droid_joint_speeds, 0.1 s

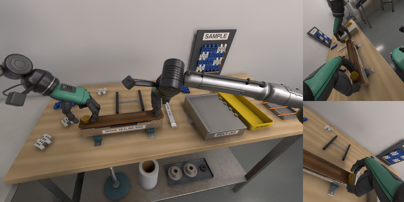R joints 90 48 -83 117 50 -85 77, 514 -121 949, 0 1 -100, 99 -13 0, 38, tips 15 20 125, 24 73 125, 7 73 125, -10 40 66, -21 39 59. L joints 104 51 -100 93 121 -58 -51, 516 132 946, 0 0 -100, -13 99 0, 38, tips 16 -20 124, 24 -73 125, 6 -73 125, -10 -40 66, -22 -39 59. Torso joints 236. Base. Head -12 31. Camera 147 -18 1298, 76 -17 -63, -20 -98 3

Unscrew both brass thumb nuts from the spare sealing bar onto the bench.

[-0.05, -0.76, 0.07, -0.59, 0.06, -1.37, 1.71, 0.61, 0.000, 0.000, 0.000, 0.000, 0.000, 0.000, 0.000, 0.000, 0.000, 0.000, 0.000, 0.000, 0.000, 0.000, 0.000, -0.23, -0.78, 0.28, -1.14, 0.34, -1.53, -2.00, 0.60, 0.000, 0.000, 0.000, 0.000, 0.000, 0.000, 0.000, 0.000, 0.000, 0.000, 0.000, 0.000, 0.000, 0.000, 0.000, 0.000, 0.000, 0.000, 0.00, 0.00, 0.00]
